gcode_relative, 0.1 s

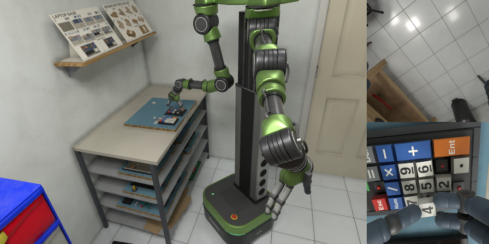R 232 -478 55, 0 0 -100, -64 77 0, 12, tips 0 -15 129, 12 14 131, -12 14 130. L 469 760 334, 0 0 -100, -100 0 0, 126, tips 0 75 145, 12 -74 147, -12 -74 147. Base. Camera 931 1069 906, -38 -78 -49, -87 48 -10

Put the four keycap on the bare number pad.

T1 G91 G1 X0.2 Y0.3 Z-1.4 A0.0 B0.0 C-0.8 S0.0
